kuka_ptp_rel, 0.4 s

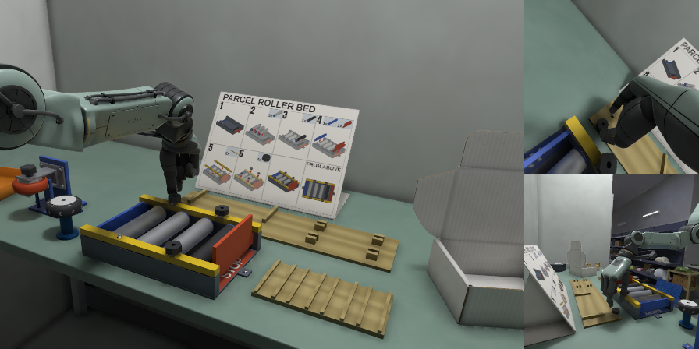R joints -2 25 63 19 -56 -33, 720 101 883, 0 0 -100, 87 49 0, 23, tips 19 27 149, 20 85 150, 8 52 89, -13 48 79. Torso joints 802. Camera 15 -529 1283, 81 46 -35, 51 -86 6

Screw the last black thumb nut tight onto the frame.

PTP_REL {A1 0.06, A2 0.82, A3 -4.64, A4 0.97, A5 3.55, A6 -1.66}
